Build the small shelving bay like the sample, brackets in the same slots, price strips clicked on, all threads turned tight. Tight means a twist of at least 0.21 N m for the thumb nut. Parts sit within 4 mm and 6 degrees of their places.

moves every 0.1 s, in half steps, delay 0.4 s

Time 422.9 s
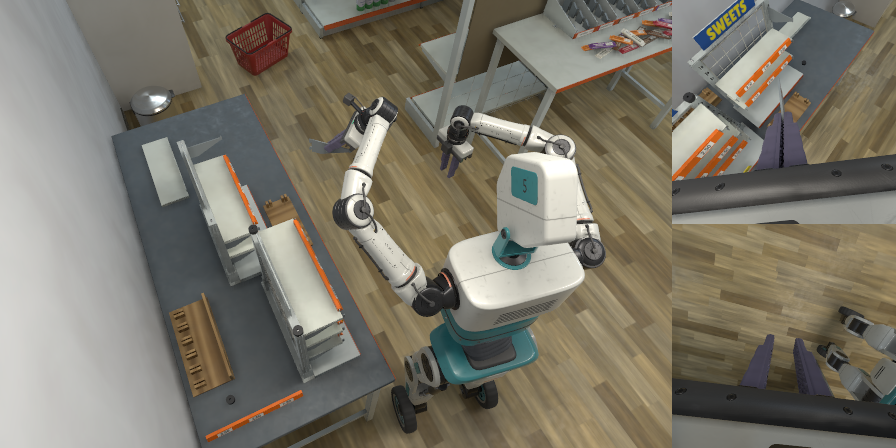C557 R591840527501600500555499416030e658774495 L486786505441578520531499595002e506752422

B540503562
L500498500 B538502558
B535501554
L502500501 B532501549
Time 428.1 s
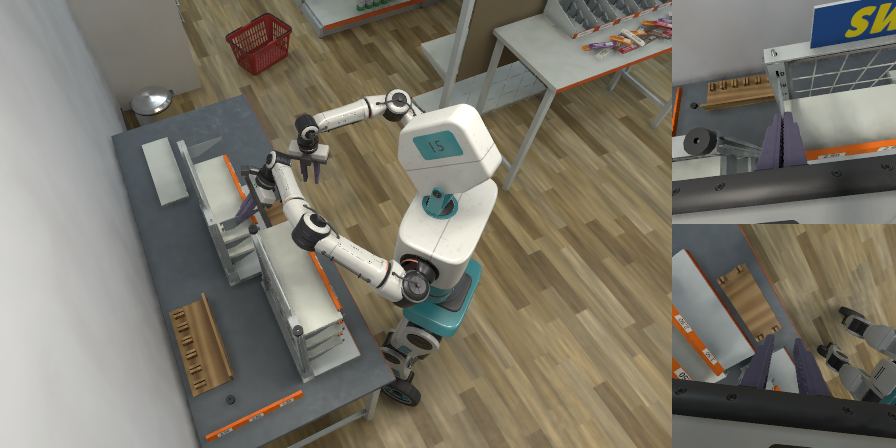C557 R474840517500600500598500479030e545774541 L414835472444578474458501591002e480772420

L491498496503498499500
L489498495
L492498494500500500500
L493500496
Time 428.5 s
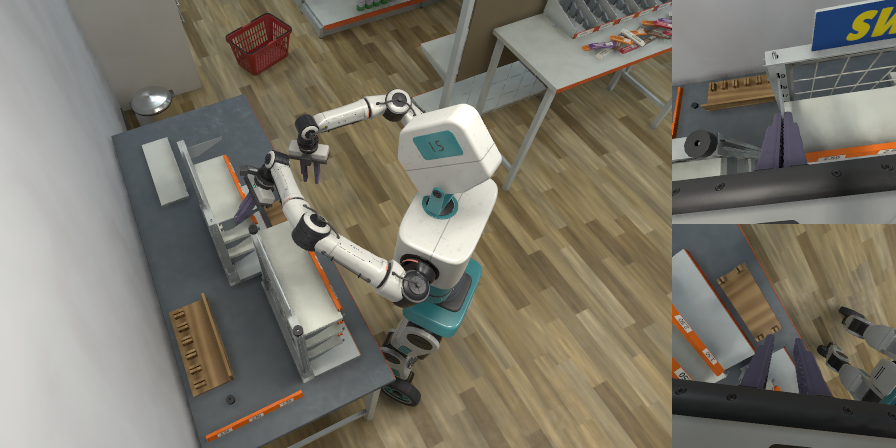C557 R474840517500600500598500479030e545774541 L413835471444578473457501590002e480773421

L493502496
L497504498
L500508500
L500510500
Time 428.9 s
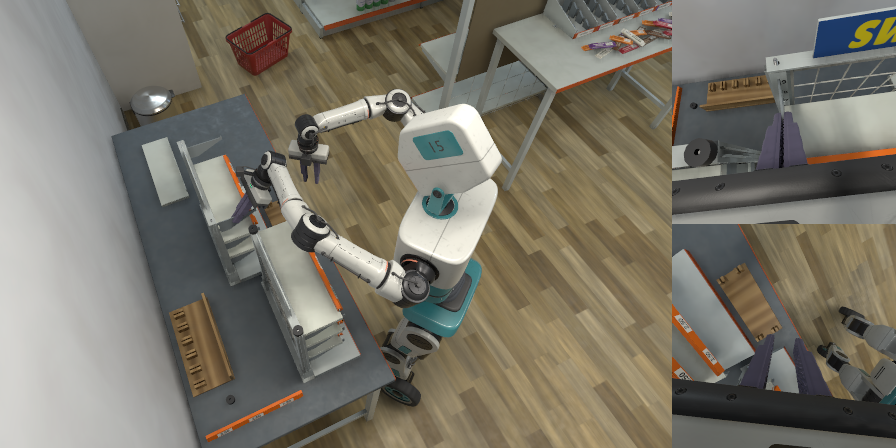C557 R474840517500600500598500479030e545774541 L411835470444579474457500590002e480773420

L500510500
L500506500
hold
hold
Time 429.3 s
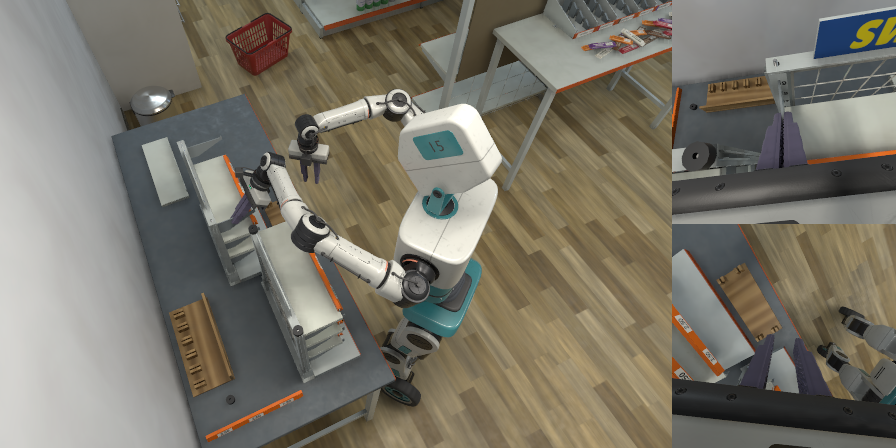C557 R474840517500600500598500479030e545774541 L411836470444579473457500590002e479774420

L500502500501500498516
hold
hold
hold
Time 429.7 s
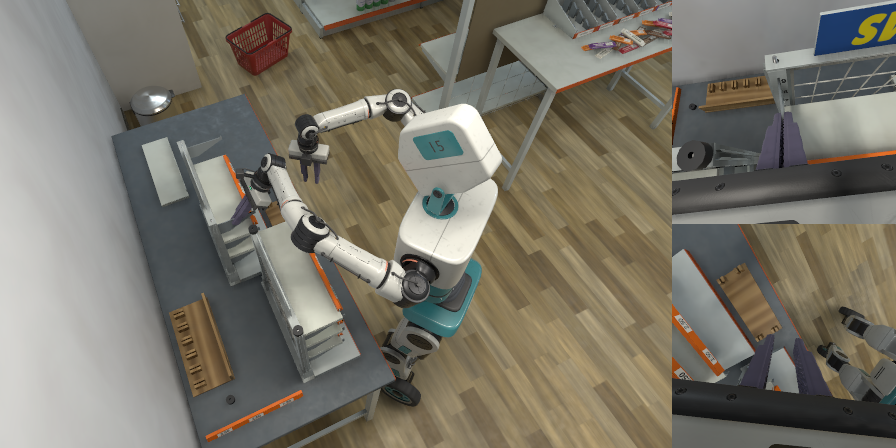C557 R474840517500600500598500479030e545774541 L411837470444578473457500590002e479774420

hold
hold
L500500500
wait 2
L513476506
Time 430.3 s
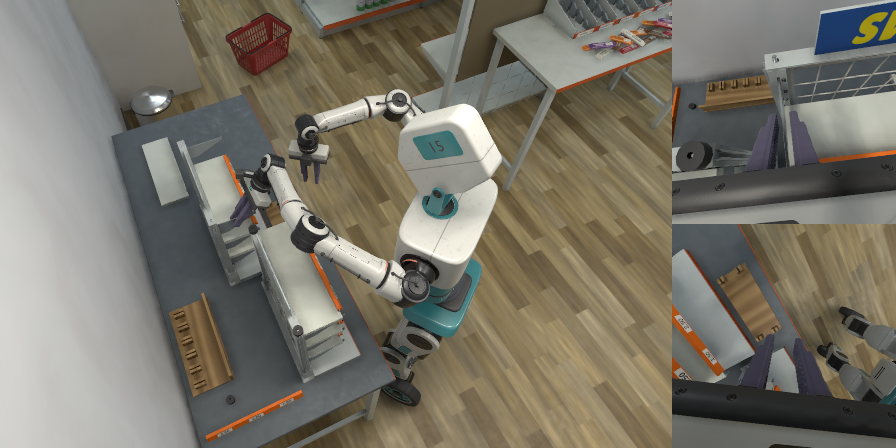C557 R474840517500600500598500479030e545774541 L411837470444579474457500590018e479774420

L527454511
L529448510497504498500
L523456501494510494500
L508458474487522487500
L493460442482536481500
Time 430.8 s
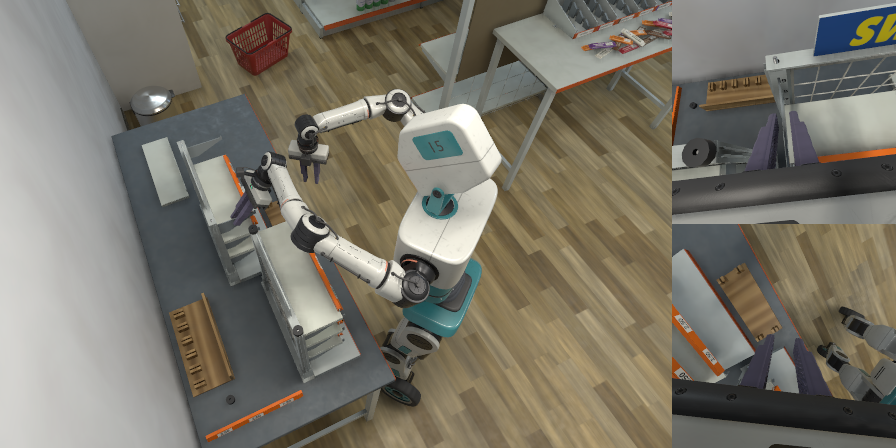C557 R474840517501600500598500479030e545774541 L412834471444579474457500590018e479773420

L483466418479544474500
L476476407477548473505
L475488404477552473500
L477500402479554474508
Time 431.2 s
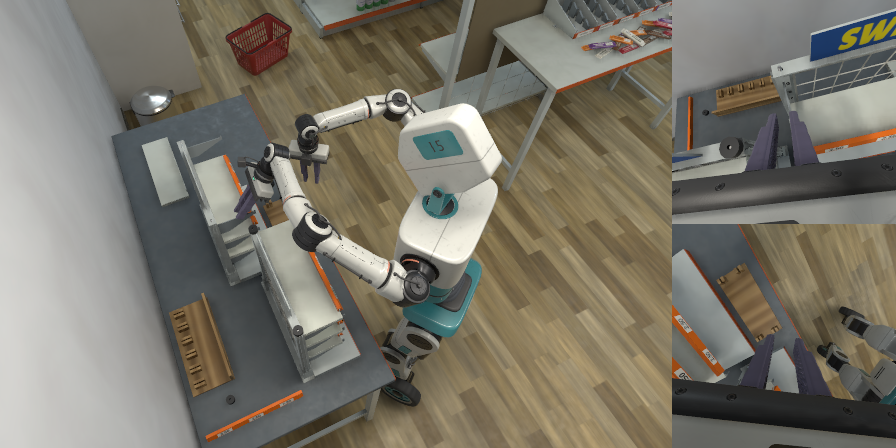C557 R474840517500600500598500479030e545774541 L416824468447581475469509595018e481767417

L477508402480554477500
L478518403480554477503
L482526406480554477500
L485534408481556478503e505518428
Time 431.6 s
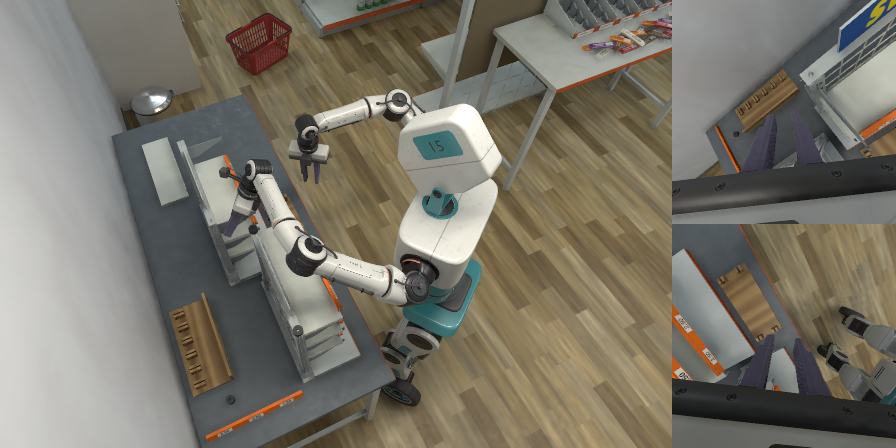C557 R474840517500600500598500479030e545774541 L411819447455587480510527596026e478765398

L488542407482558481500
L489548408483558482500
L493554411486556481500
L498558414486554481500
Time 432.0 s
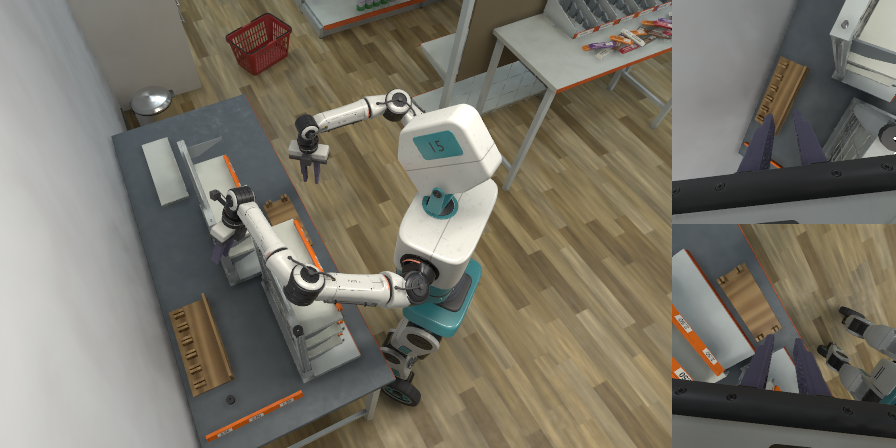C557 R474840517500600500598500479030e545774541 L407823429462591483547534581029e477768380

L502562415487554484500
L503564417488554485503
L506568420491552484500
L509570422493550486500
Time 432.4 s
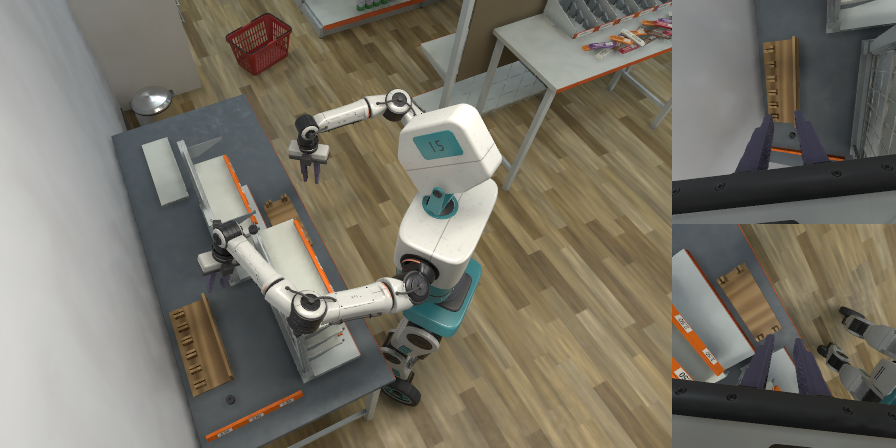C557 R474840517500600500598500479030e545774541 L405835406470595488584532544032e479774364

L513572424492548487500
L516572426493548488500
L517574427493546488500
L519574429495544489500
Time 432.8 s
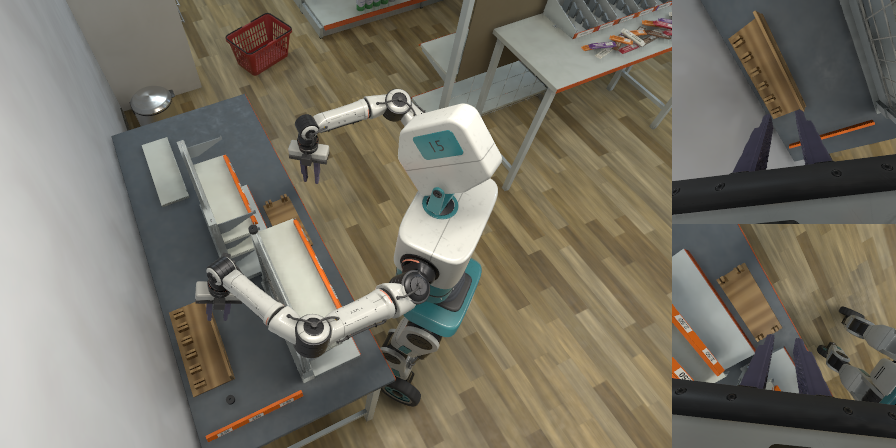C557 R474840517500600500598500479030e545774541 L406849388477597491597523505035e482783352

L521576432497544491500
L526576433497542491500
L527576434498542489500
L529576435499540490500
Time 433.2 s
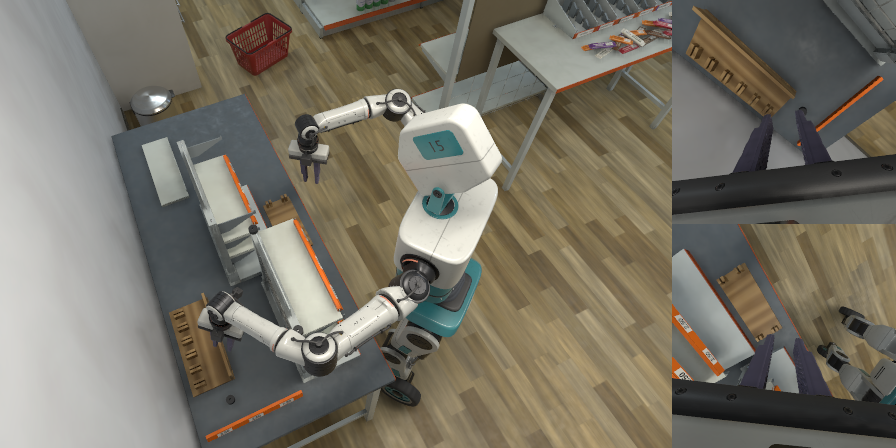C557 R474840517500600500598500479030e545774541 L409866372483598494594514469035e486791343

L531578436498538492500
L532578437498538492500
L535578441500536493500
L536578442500534493500
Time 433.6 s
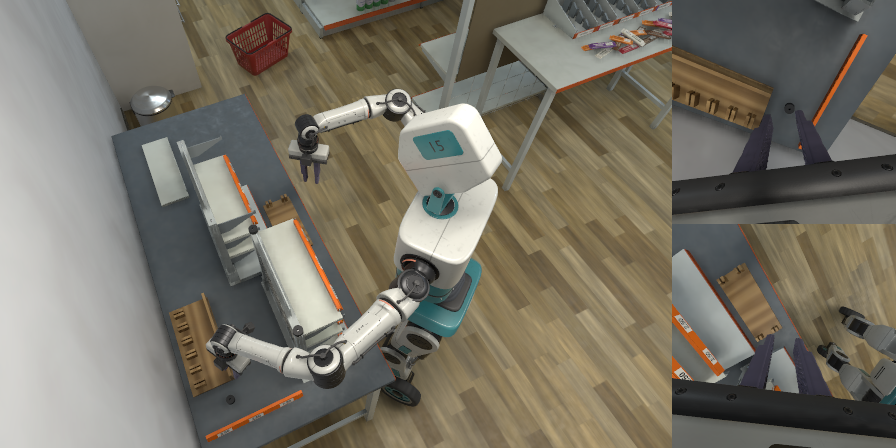C557 R474840517500600500598500479030e545774541 L415883357490599496580506441035e491797338

L533574447502532494500
L529566457502528494500
L522552471501522496500
L514536483499516497500
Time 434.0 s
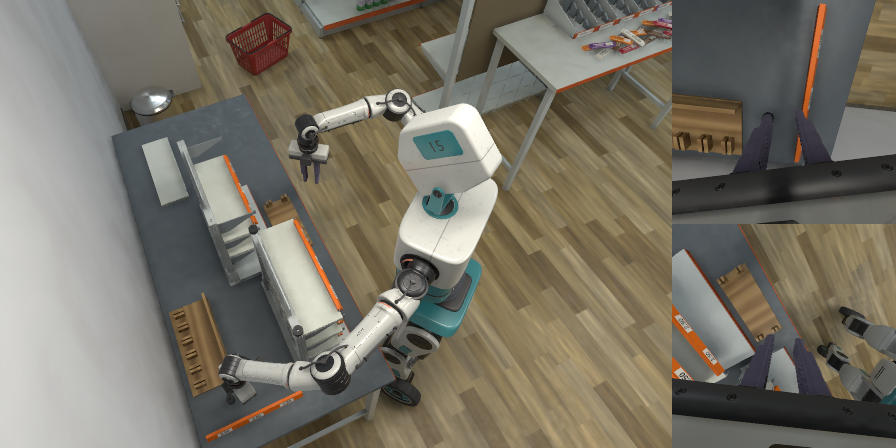C557 R474840517500600500598500479030e545774541 L422900343495600498561502421035e493802335

L506518492
L501506498
L500500500500500500500
L500500500
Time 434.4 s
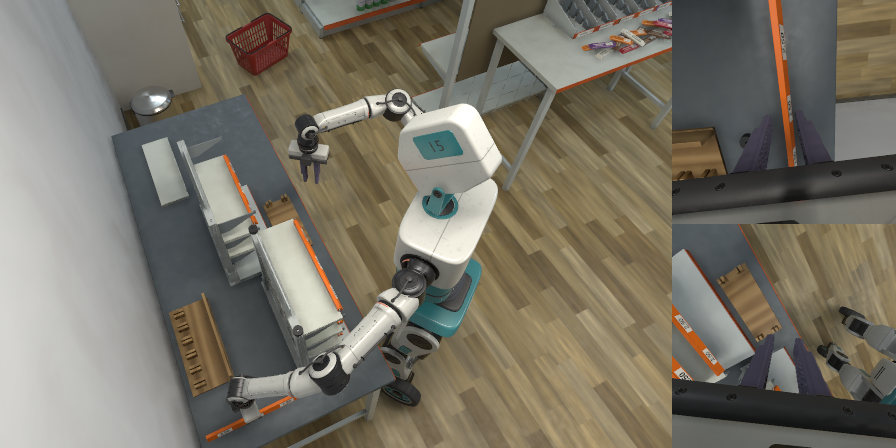C557 R474840517500600500598500479030e545774541 L428914335499600500545500411035e492806336

hold
L500502500
L500520500
L498538499501500498500
L498544499
L500540500
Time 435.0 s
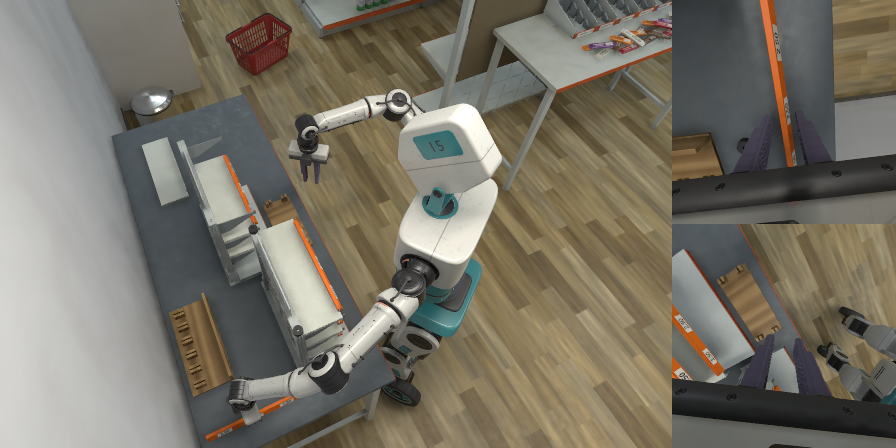C557 R474840517500600500598500479030e545774541 L428915334499600500543500410035e492807337

L500530500
L500520500
L500510500
L500504500
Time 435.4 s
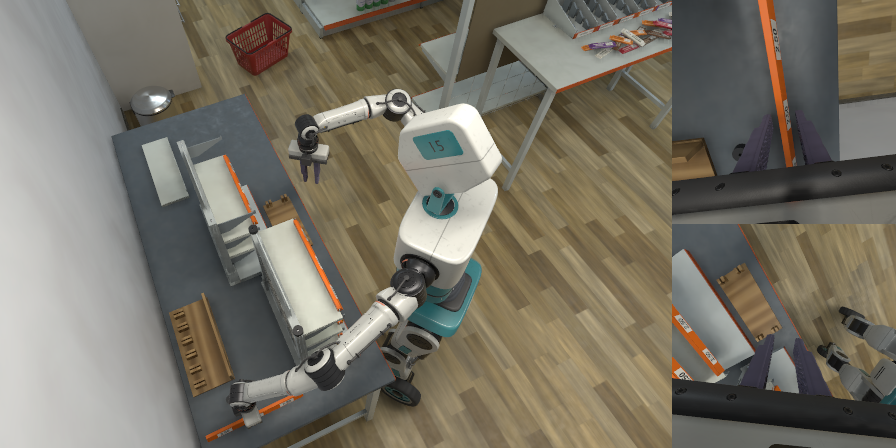C557 R474840517500600500598500479030e545774541 L428922334500600500543500410035e489811340

hold
L500500500500500500465
hold
hold
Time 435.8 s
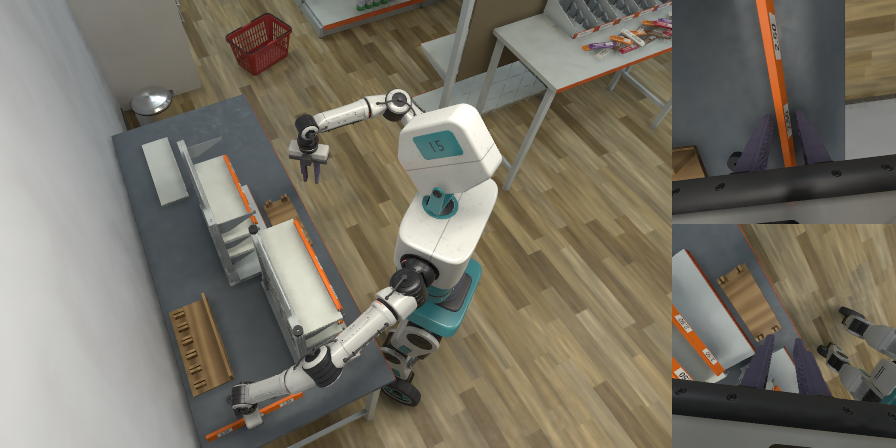C557 R474840517500600500598500479030e545774541 L428927334500600500543500410035e487814343

hold
hold
hold
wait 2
L500478500
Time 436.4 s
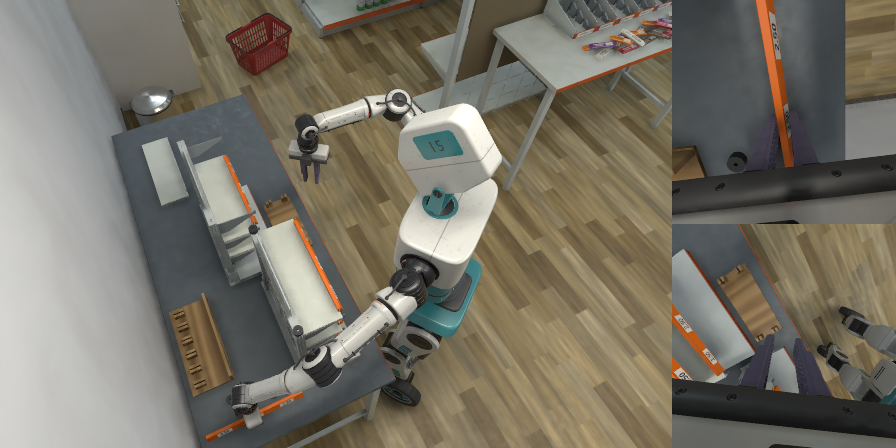C557 R474840517500600500598500479030e545774541 L428927334500600500543500410016e487814343

L498452499
L498428499
L500412500
L499400502
L497396505
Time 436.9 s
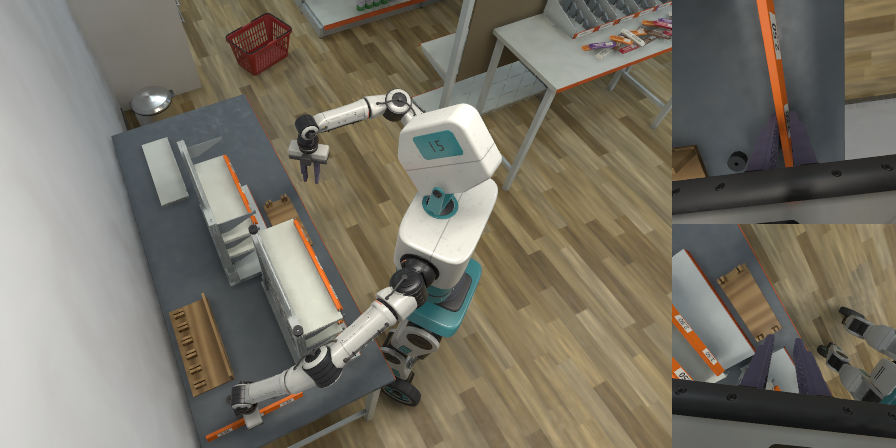C557 R474840517500600500598500479030e545774541 L428926334500600500543500410016e488813342

L496394507
L494392506499502497500
L493392507501502496500
L491394511
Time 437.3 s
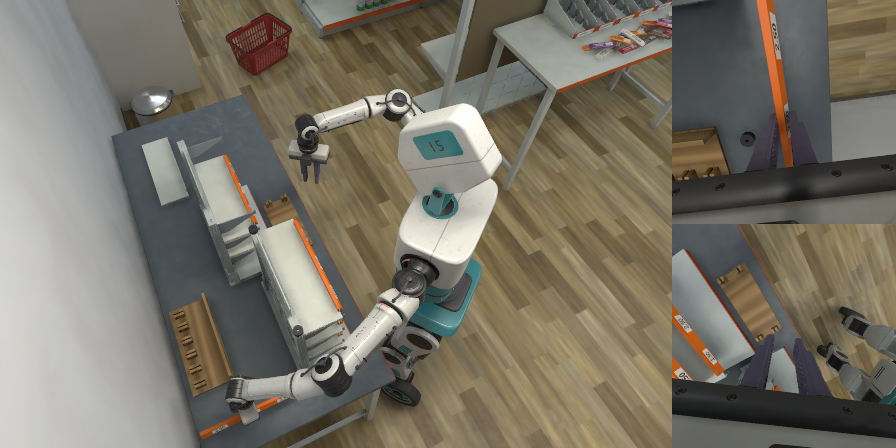C557 R474840517501600500598500479030e545774541 L428909334500600500543500410016e495804334

L488396514499500494500
L489396517
L487396520499502494500
L487396520e472468527
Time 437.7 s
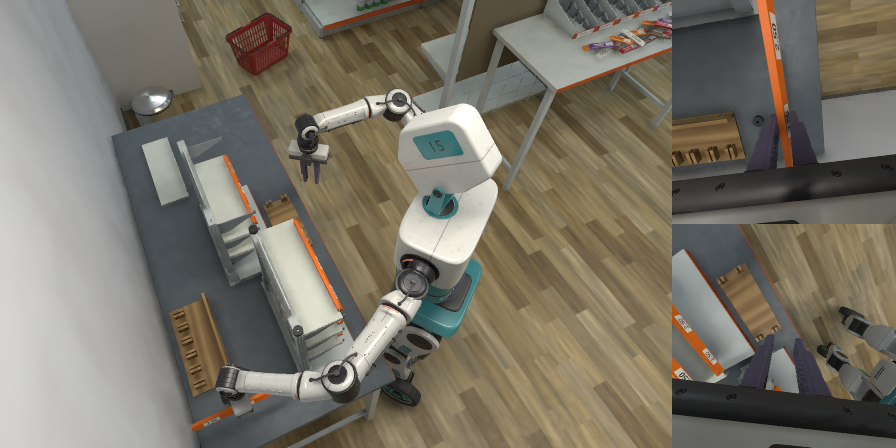C557 R474840517501600500598500479030e545774541 L426883335501600500543500410016e500801330

L486396524499502494500e469460535
L488398528499502494500
L488400535499502494500
L489402541499502494500
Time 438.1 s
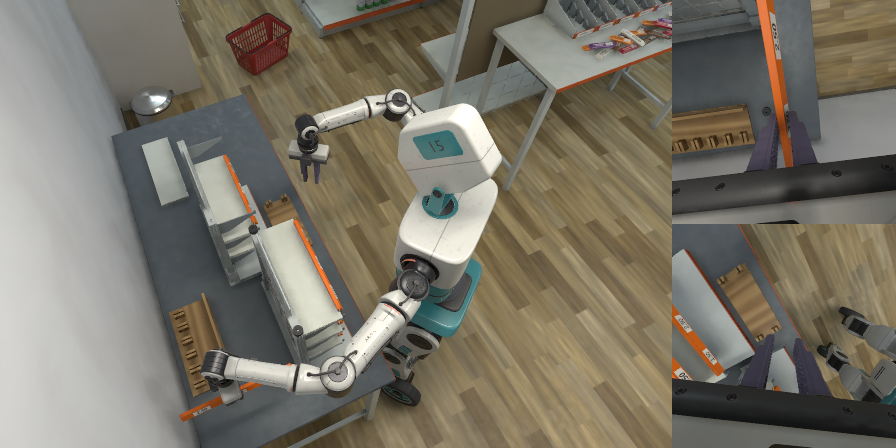C557 R474840517501600500598500479030e545774541 L424859338504600500542498409016e496797333

L493404546498504496500
L498410554498504496500e479434556
L502414562499502494500e490420561
L509416566e499420559
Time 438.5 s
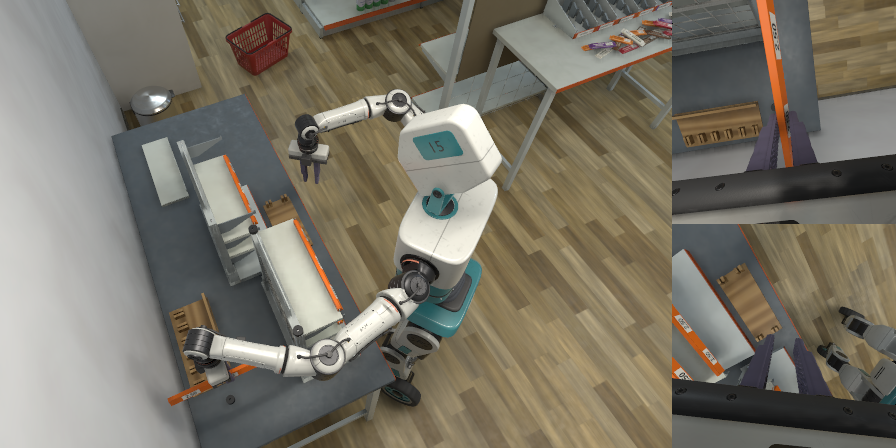C557 R474840517500600500598500479030e545774541 L421837345507600500541497409016e489788341

L517426574e509430544
L524436579501500498500e516438537
L532448584501500498500e518450524
L538458591e522464510
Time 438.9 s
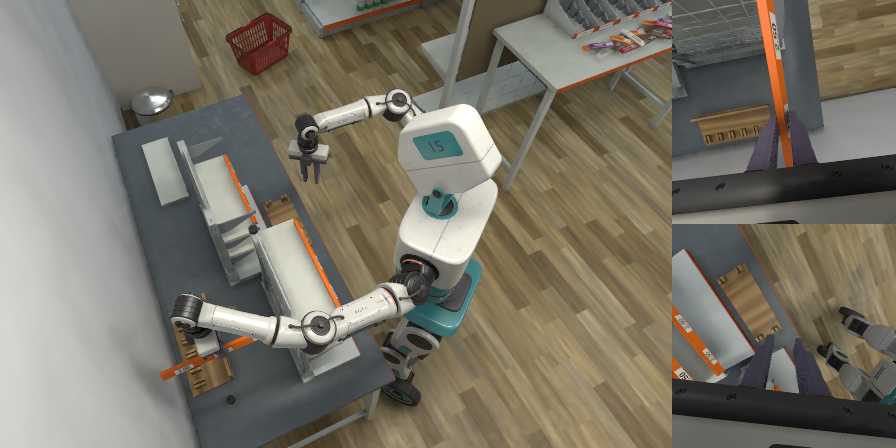C557 R474840517501600500598500479030e545774541 L420819355510599499539495408016e484774354

L545468591502500501500e519476496
L550476591502498504500e517484490
L552484591502498504500e517486490
L554490592502498504500e515484496
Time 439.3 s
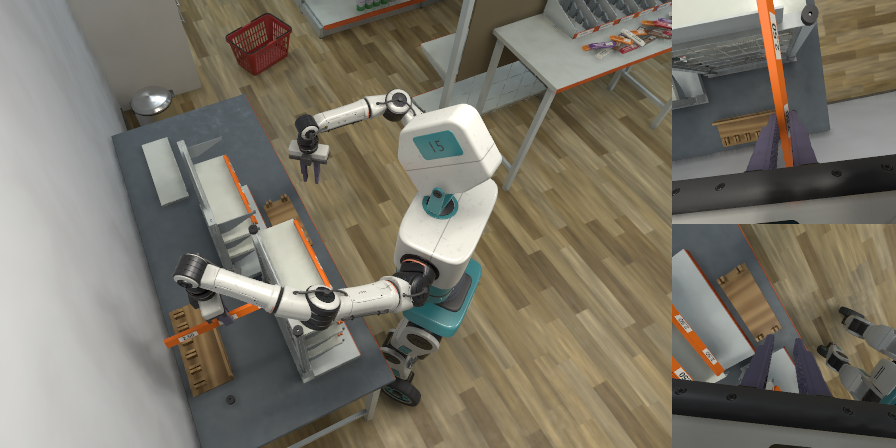C557 R474840517500600500598500479030e545774541 L426802374511599498539494408016e487760362

L557496591503498507500e516484498
L558498590503496507500e507492500
L558496590503496507500e500496507
L555496590503498507500e500488517
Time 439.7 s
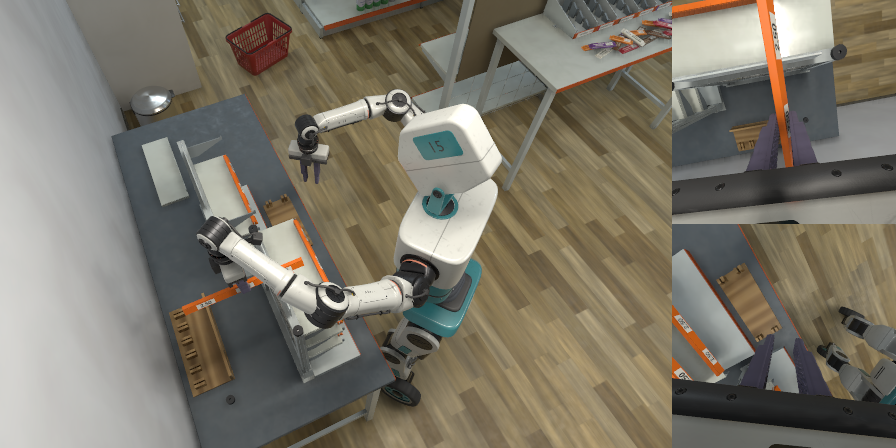C557 R474840517501600500598500479030e545774541 L436796394509600498540495408016e492755361

L550488584504498505500e505478528
L542476574502498504500
L526472554
L515476534502500501500
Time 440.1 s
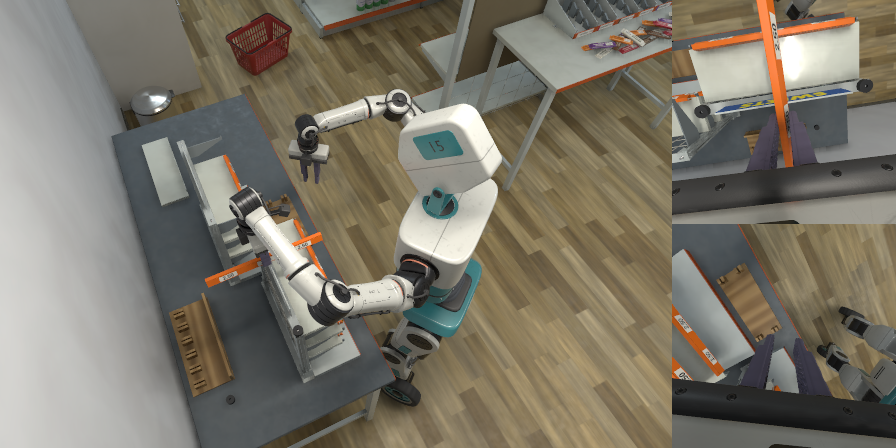C557 R474840517501600500598500479030e545774541 L449795413503600499542498409016e494753361

L506486516
hold
hold
hold
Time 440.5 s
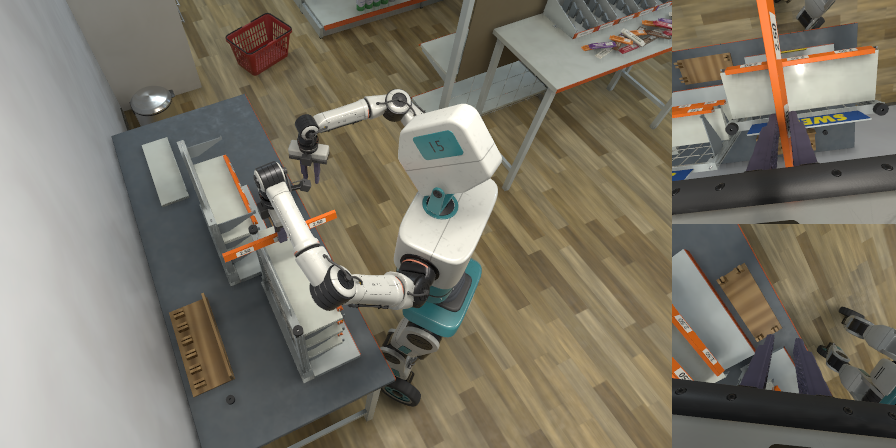C557 R474840517500600500598500479030e545774541 L458790429500600499543499410016e495747369

B500500496
B500500486
B500500472
R501500503 L501500503 B500500458
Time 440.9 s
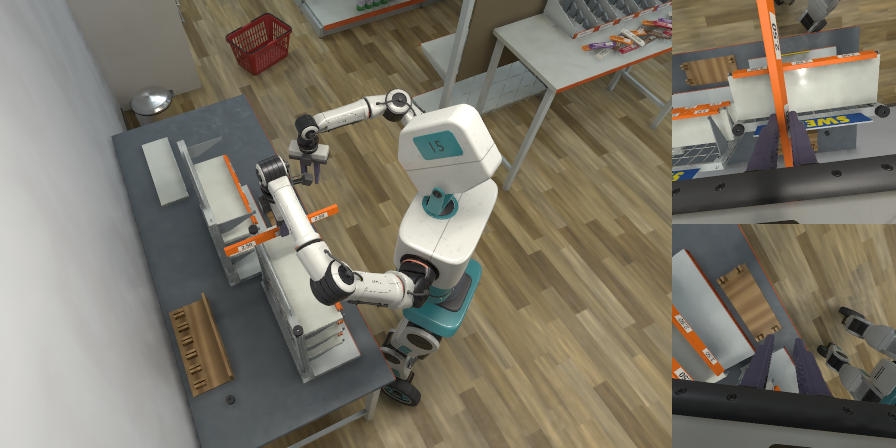C557 R474840517500600500598500479030e545774541 L459789431500600500543500410016e495747370

R502500504 B500500447
L502500504 B500500438
B500500431
R502500501 B500500428
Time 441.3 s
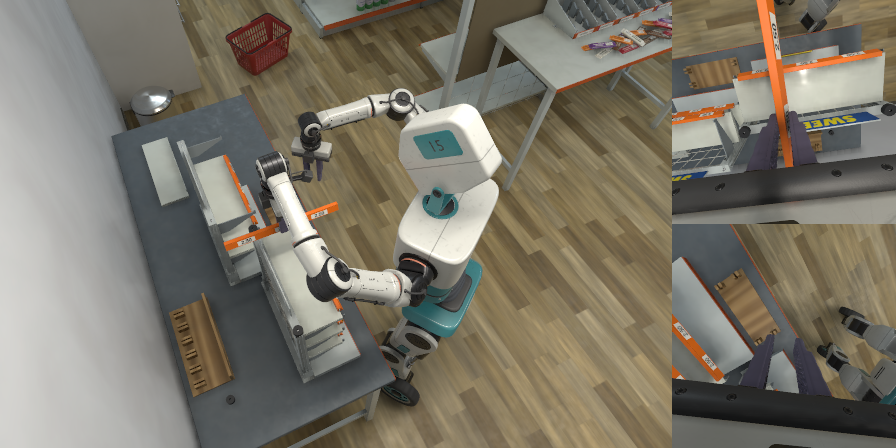C557 R476840520501600500597500476030e549774543 L459789435500600500541500409016e492747374

B500500429
L500498500 B500500432
B500500439
B500500448
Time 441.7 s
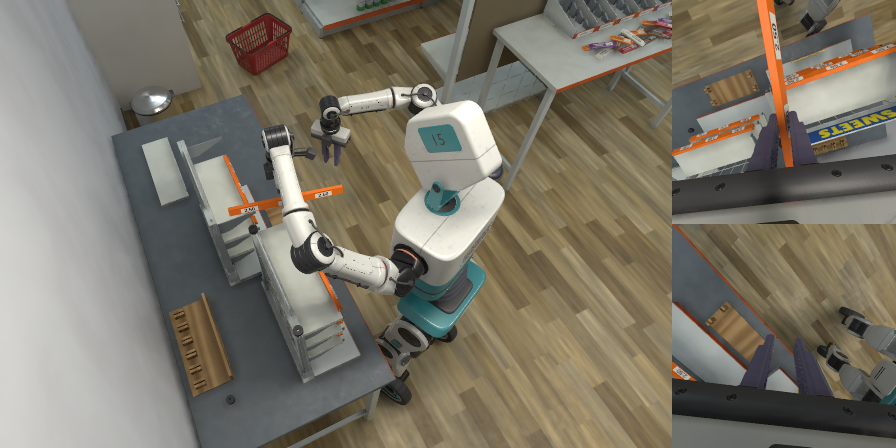C557 R492840538500600500592500460030e569774548 L460789457500600500524500403016e482747393

R498500499 B500500460
B500500474
R497500498 L497500498 B500500488
L498500496 B503500497
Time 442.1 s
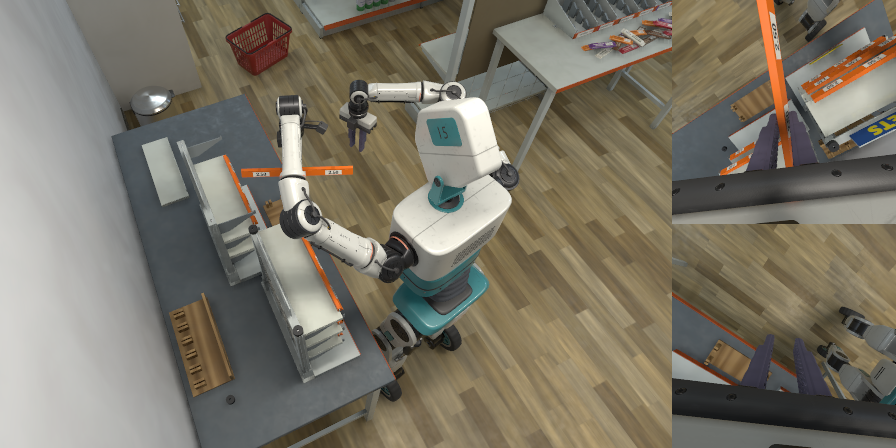C557 R518840557500600500579500439030e592774549 L468789486500600500501500400016e475747416

L498500496 B508500500
B515500499
B522500498
R499502502 B528500497
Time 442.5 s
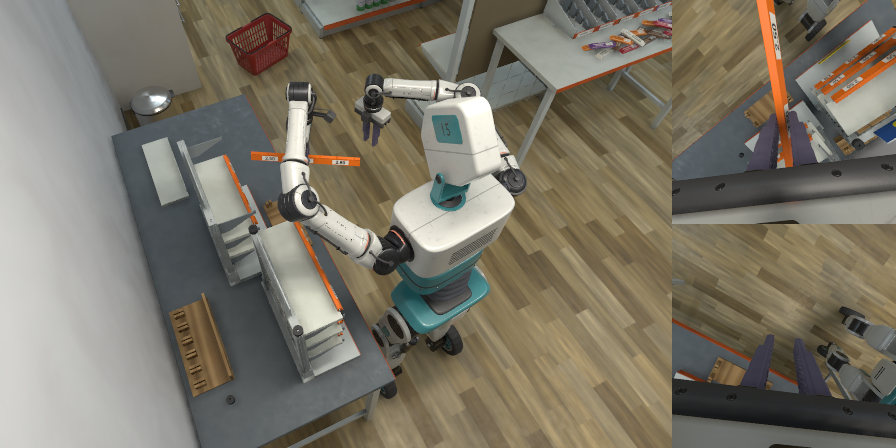C557 R528840563500600500574500433030e602774548 L473789496500600500492500400016e473747425

B534500496
B540500495
B546500495
B551500495
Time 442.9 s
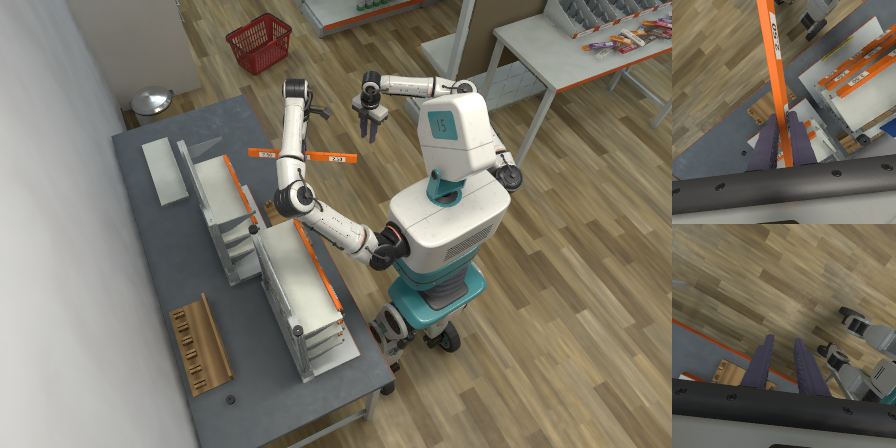C557 R525840568500600500574500432030e599774553 L469788501500600500492500400016e470747430

B556499494
B560499494
B563500493
B565500493
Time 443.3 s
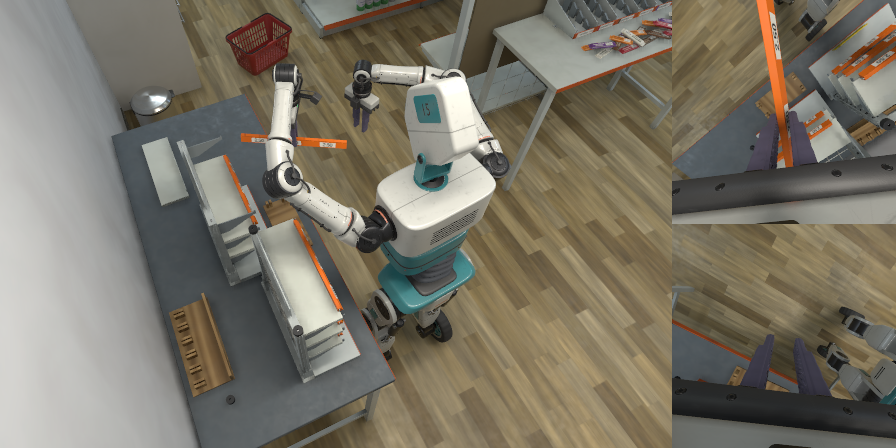C557 R518840583500600500573500431030e591774568 L461788517500600500490500400016e461747447

B568500493
B570499492
B571499492
B571499492
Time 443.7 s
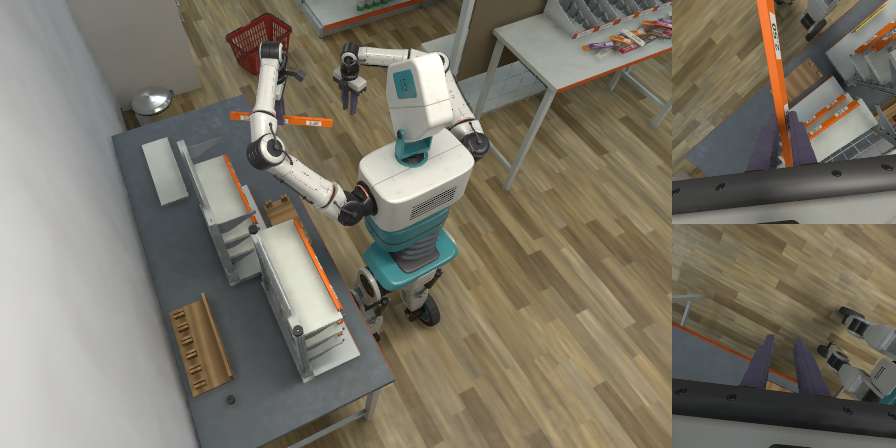C557 R507840607500600500571500430030e580774590 L449788542500600500489500401016e447747472

L500500500 B571500493
B571500493
B569500492
B567499492
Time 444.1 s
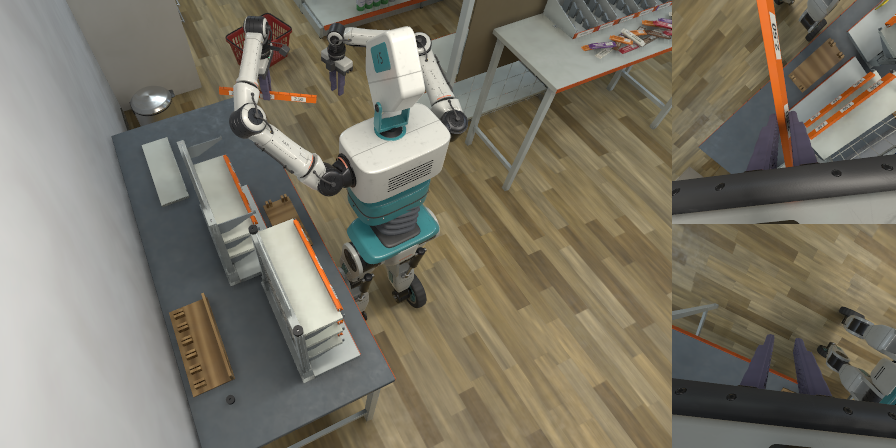C557 R495840635501600500570500428030e568774616 L436789572500600500486500401016e432747501

B564499493
B561500494
B557500494
B553500494
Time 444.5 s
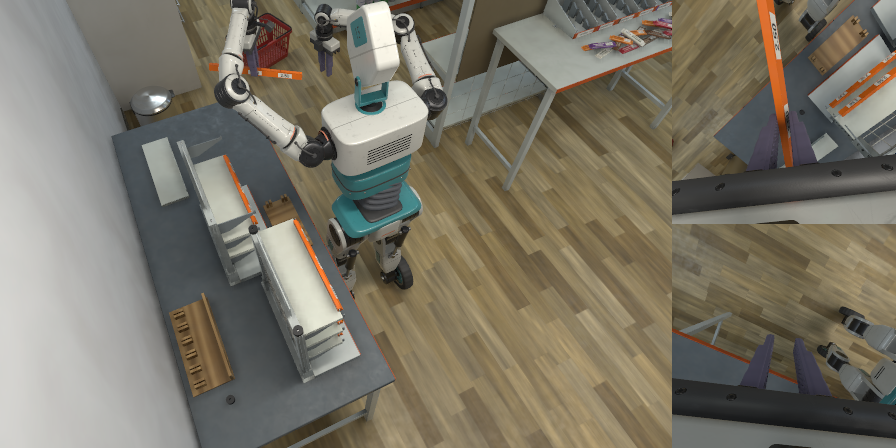C557 R484841664501600500568500427030e556774644 L422789602500600500484500401016e418747532

B548500495
B542500496
B536499496
B531499496
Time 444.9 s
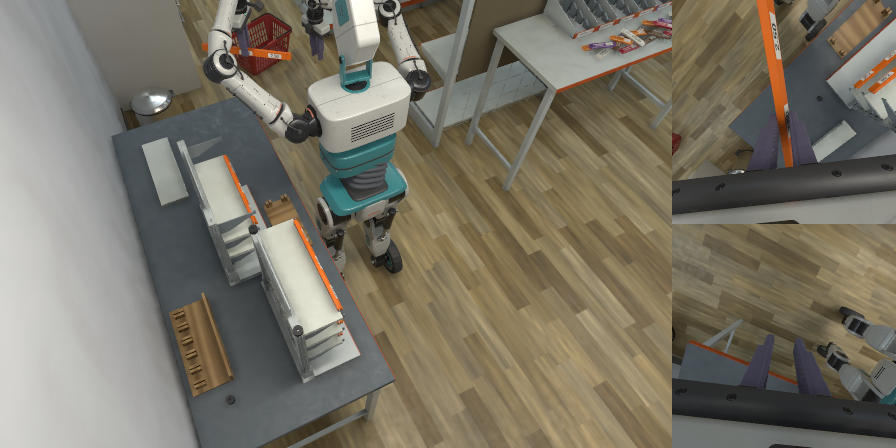C557 R474841689501600500567499425030e546774668 L412789629500600500482500402016e406747558

B525500497
B518500498
B511500499
hold
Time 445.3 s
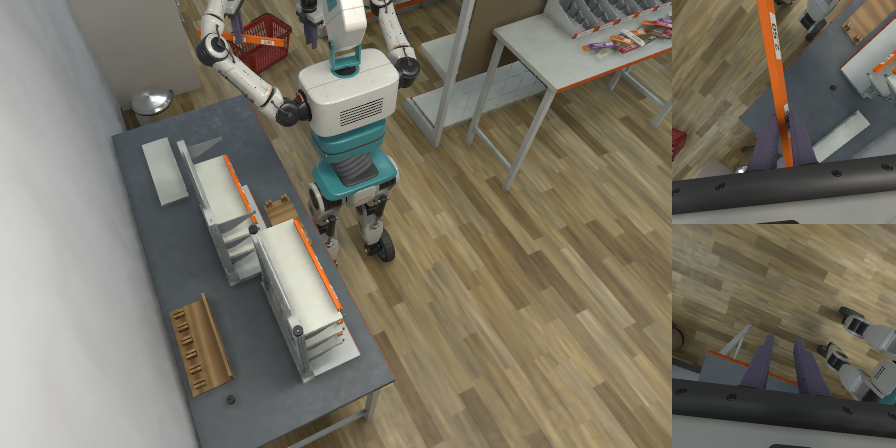C557 R468841707501600500565499424030e539774685 L405789648500600500480500402016e397747577

R501498498
hold
hold
hold
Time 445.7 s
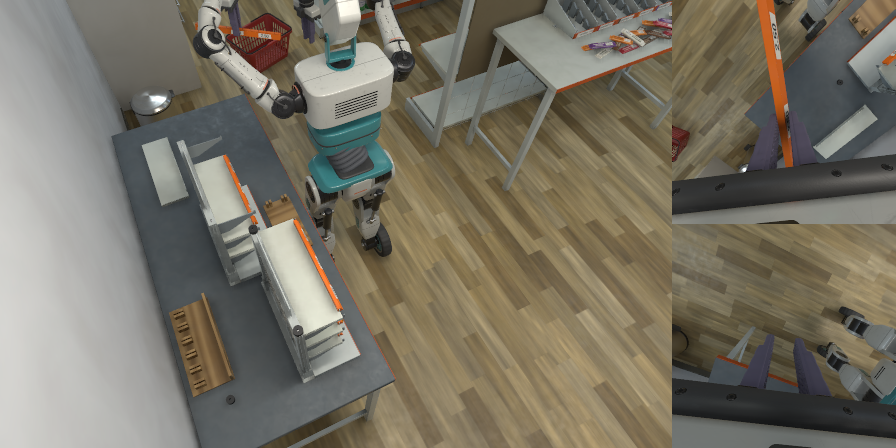C557 R465841716501600500565499424030e537774692 L402789657500600500480500402016e394747586

L485528490499492502500
L468558479497484501500
L455576470496476502500
L451584465494468506500
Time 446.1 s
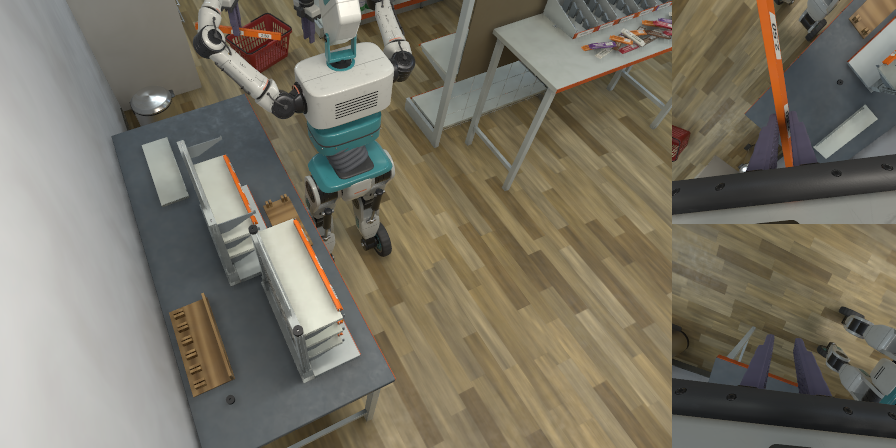C557 R465840715501600500565500424030e537774692 L402789656500600500480500402016e394747586

L454586464491462506500e465542474
L454586464493458507500e466544479
L453588466493456507500e466550479
L453588466494456508500e470550480
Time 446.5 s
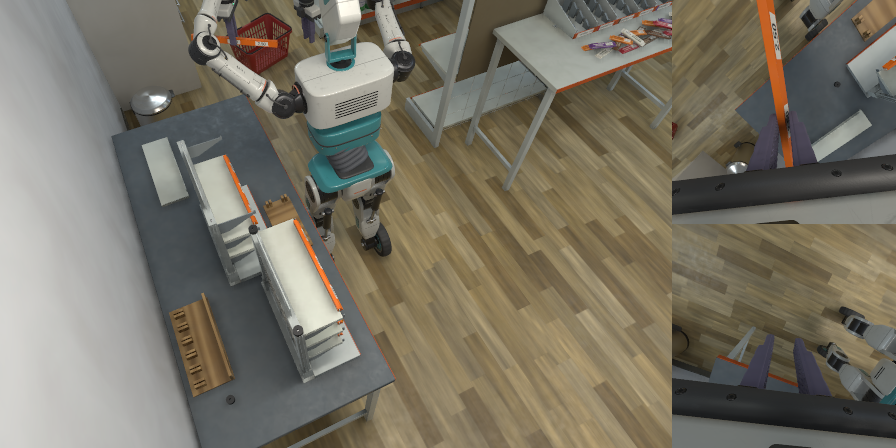C557 R465840715501600500565500424030e537774692 L396799652499600498491498400016e389751581

L450588467495454511500e472552481
L452586468496452509500e472556481
L451584469499452509500e473562479
L449586468499452509500e478558478
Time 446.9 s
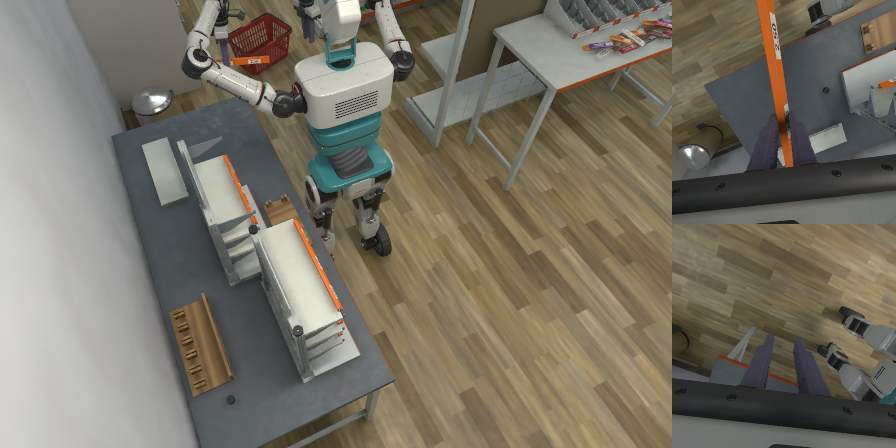C557 R465840715500600500565500424030e537774692 L385819645495600492522493403016e381761576

L446586469501452510500e484556477
L448584470501452510500e486558478
L446582469503454509500e489554473
L445582470504454508500e492552473
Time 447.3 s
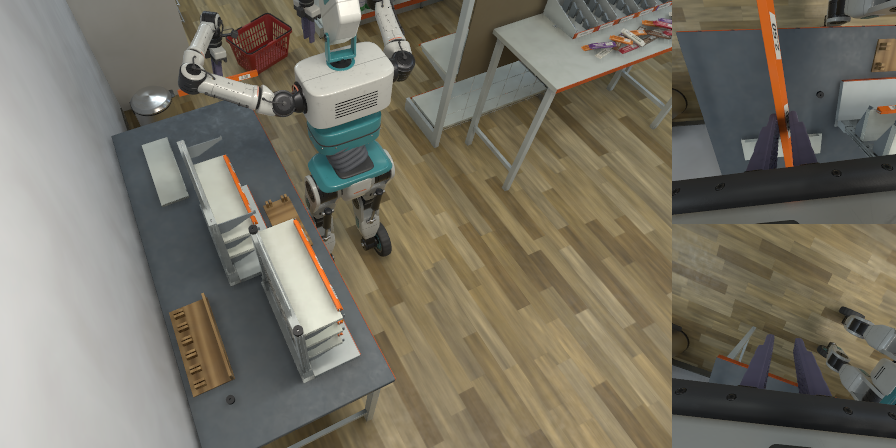C557 R465840715500600500565500424030e537774692 L375838637492599486556493417016e375774572

L442582471506454506500
L442582471508456506500
L442580471508456506500e500534476
L441578470508456506500
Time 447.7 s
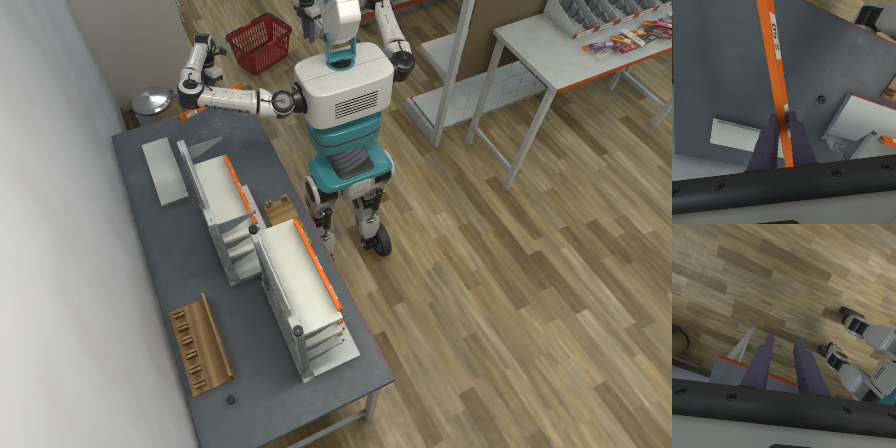C557 R465840716501600500565500424030e537774692 L363857631491598484582498443016e371786566

L441578470509458504500
L439578469509460501500
L439576469510460499500
L441574470513462499500
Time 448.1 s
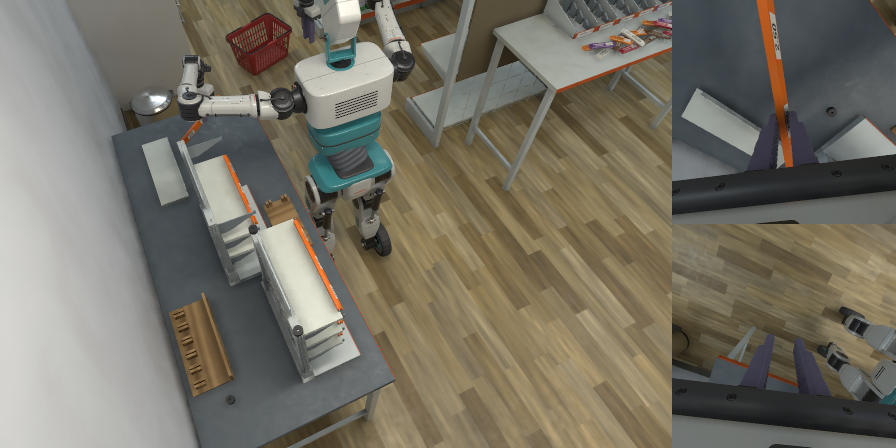C557 R465840715501600500565500424030e537774692 L350875624493599486597503475016e371795562

L439574469511464498500
L439574469509466497500
L444568472509470497500
L452560475508476498500
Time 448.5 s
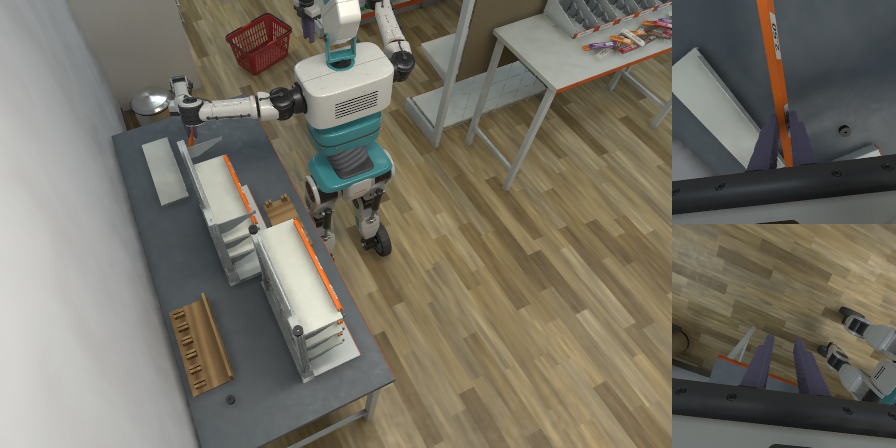C557 R465840715501600500565500424030e537774692 L337893617497599490600504508016e371799561

L465546481506482499500
L476534489503488499500
L488518497
hold
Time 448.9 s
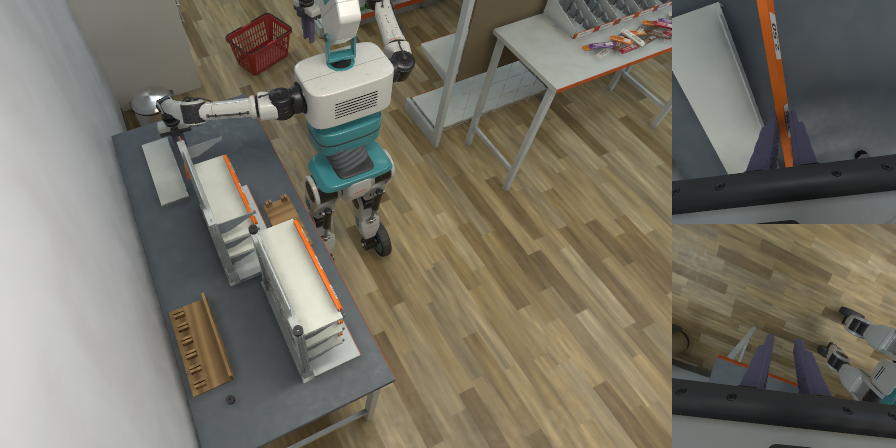C557 R465840716501600500565500424030e537774692 L324909610501600498594499533016e370805566

hold
hold
hold
hold
